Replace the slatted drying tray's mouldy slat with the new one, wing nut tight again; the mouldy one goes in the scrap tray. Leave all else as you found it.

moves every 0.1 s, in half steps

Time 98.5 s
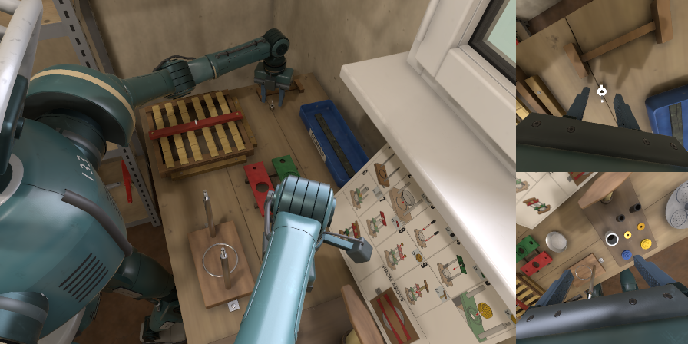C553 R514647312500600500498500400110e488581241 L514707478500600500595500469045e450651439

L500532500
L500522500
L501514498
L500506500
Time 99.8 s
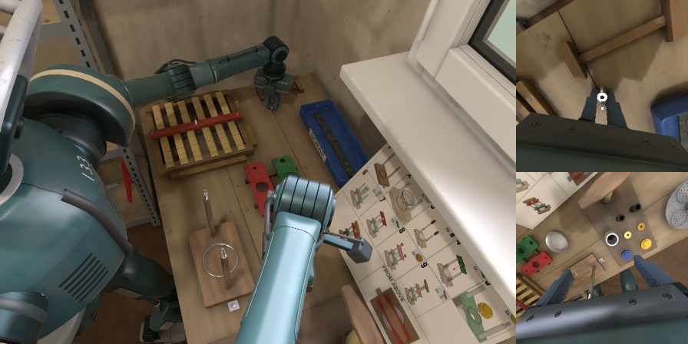C553 R514647312500600500498500400110e488581241 L514712478501600500595500469017e451652438

L500480500
L500462500500496500500
L500448500500482500500
L500444500499470502500
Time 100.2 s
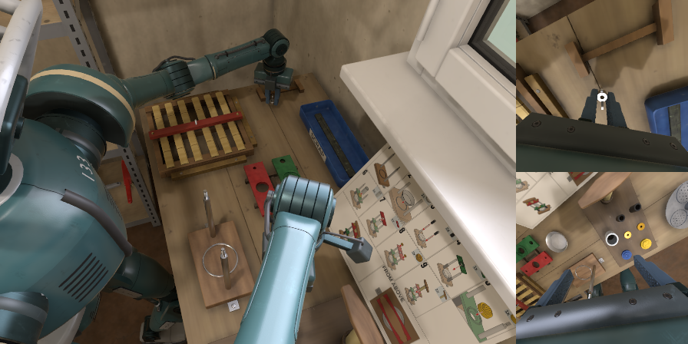C553 R514647312500600500498500400110e488581241 L514705478501600500597500474017e450651439

L497444501499464502500
L493450496500462500500
L484460491500462500500
L474470488500464500500
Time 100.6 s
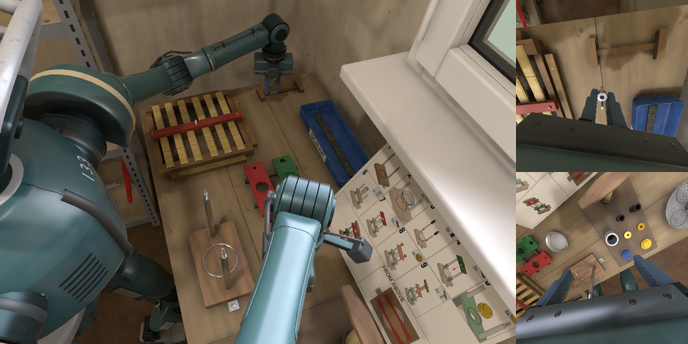C553 R514647312500600500498500400110e488581241 L513694478500600500600500502017e448649441

L458484482498464499500
L445494475498464499500e433516510
L437502470499464502500e423508513
L433504468499462502500e418500513
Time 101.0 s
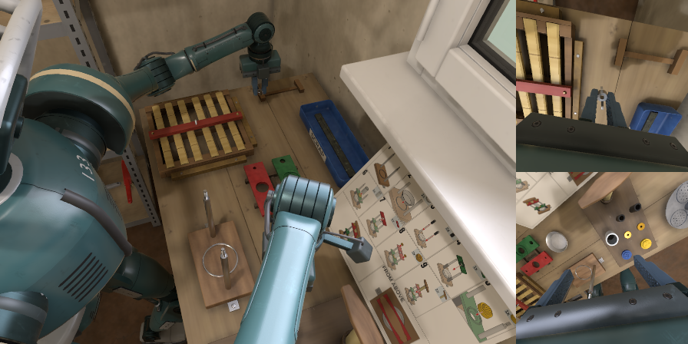C553 R514647312500600500498500400110e488581241 L504692474501600500597499525017e434652443

L431506467499462502500e417500507
L431504467500462500500e419500502
L431506467500462500500e424500498
L431506467499464502500e427500492
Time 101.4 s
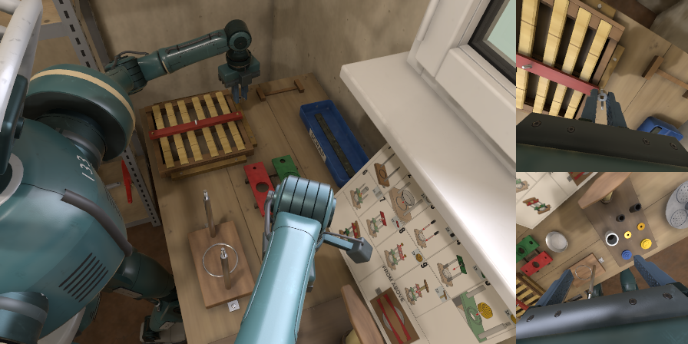C553 R514647312500600500498500400110e488581241 L487693465501600500584499554017e417652443

L433506468497464501500e429500489
L433506468498462499500e428496486
L430506469500462500500e427492483
L430504469499462502500e431500476
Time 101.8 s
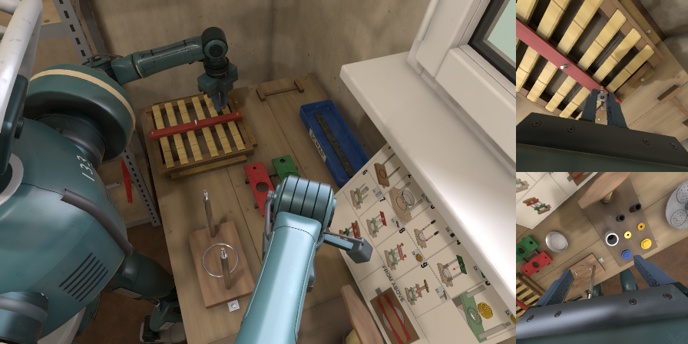C553 R514647312500600500498500400110e488581241 L473694458501600500566500575017e401651440

L433504468499462502500e439516465
L437504470499464502500e445524459
L447504476500472500500e455520462
L460504481500480500500e468514471
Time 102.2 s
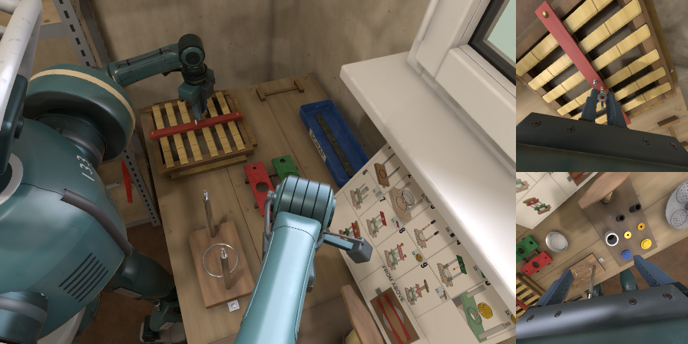C553 R514647312500600500498500400110e488581241 L459694452500600500545500589017e389655431

L476502489499486502500
L487502495
L496500498500498500500
hold
